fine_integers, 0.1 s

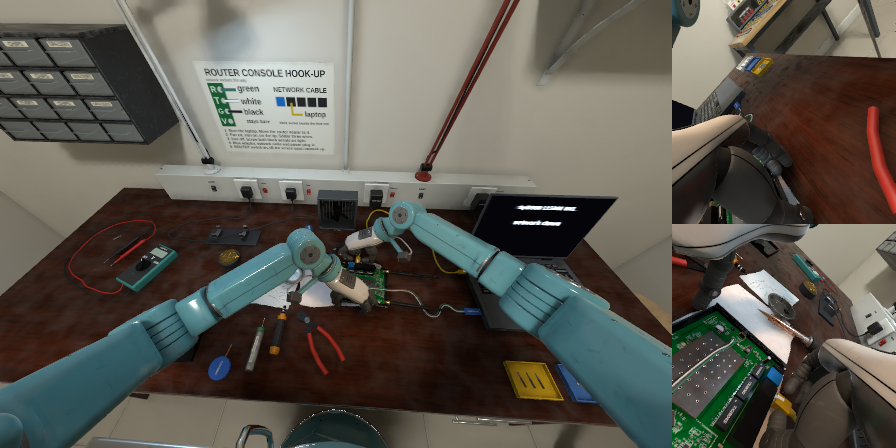R 546 -35 760, 0 0 -100, 12 99 0, 11, tips 18 28 107, 17 65 108, 6 44 74. L 402 -17 766, 0 0 -100, 16 99 0, 47, tips 14 -15 125, 21 -77 126, 4 -78 125. Base. Head 3 47. Camera 163 5 1324, 68 4 -73, 6 -100 0
54599,-3517,75983,-1820,-31351,-51,1112,1757,2840,10655,1743,6540,10769,635,4364,7377,40188,-1725,76645,-2596,-31307,-9,4684,1361,-1546,12514,2114,-7691,12552,427,-7767,12517,0,0,0,602,8147

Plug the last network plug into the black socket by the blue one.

54577,-3509,75957,-1820,-31351,-51,1104,1783,2809,10678,1730,6527,10760,601,4322,7324,40235,-1713,76616,-2586,-31310,-7,4713,1367,-1513,12515,2110,-7710,12554,405,-7774,12517,-6,-21,-3,577,8148
